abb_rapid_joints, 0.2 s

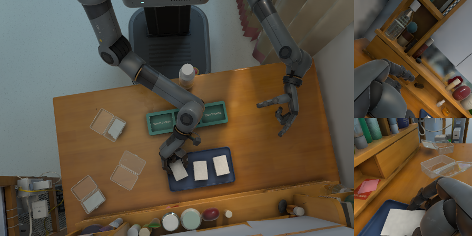R joints 30 0 -48 71 -28 -85 148, 639 4 22, 64 24 -73, 25 -96 -9, 24, tips 17 18 124, 26 71 125, 6 44 73, -13 40 65. L joints -20 13 21 125 73 -46 39, 501 330 134, 53 -83 -18, -83 -55 8, 71, tips 17 13 122, 29 -105 124, 6 -44 75, -13 -40 67. Torso joints 595. Base. Camera 688 4 1449, -16 1 -99, 5 100 0
T_ROB_R: MoveAbsJ [30.0,0.0,-48.1,71.0,-27.9,-84.8,148.4], vmax, fine, tool0;
T_ROB_R: g_MoveTo 23.6;
T_ROB_R: Set_thumb [17.1,17.6,124.0];
T_ROB_R: Set_index [25.8,71.5,124.9];
T_ROB_R: Set_middle [5.6,43.9,72.8];
T_ROB_R: Set_ring [-13.1,40.2,64.8];
T_ROB_L: MoveAbsJ [-20.5,13.3,21.2,124.9,72.6,-46.2,38.9], vmax, fine, tool0;
T_ROB_L: g_MoveTo 70.8;
T_ROB_L: Set_thumb [16.8,13.0,121.8];
T_ROB_L: Set_index [29.0,-104.9,123.5];
T_ROB_L: Set_middle [5.6,-43.7,75.4];
T_ROB_L: Set_ring [-13.1,-40.1,67.0];
Set_torso [594.8];
Set_base [0.0,0.0,0.0];

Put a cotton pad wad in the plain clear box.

T_ROB_R: MoveAbsJ [30.0,0.0,-47.9,71.8,-28.0,-85.3,148.0], vmax, fine, tool0;
T_ROB_R: g_MoveTo 21.3;
T_ROB_R: Set_thumb [17.1,19.6,124.0];
T_ROB_R: Set_index [25.9,70.9,124.9];
T_ROB_R: Set_middle [5.6,43.9,73.1];
T_ROB_R: Set_ring [-13.1,40.2,65.1];
T_ROB_L: g_MoveTo 71.1;
T_ROB_L: Set_thumb [16.8,12.6,122.0];
T_ROB_L: Set_index [29.1,-105.0,123.5];
T_ROB_L: Set_middle [5.6,-43.7,75.3];
T_ROB_L: Set_ring [-13.0,-40.7,67.1];
Set_base [0.1,0.0,0.0];
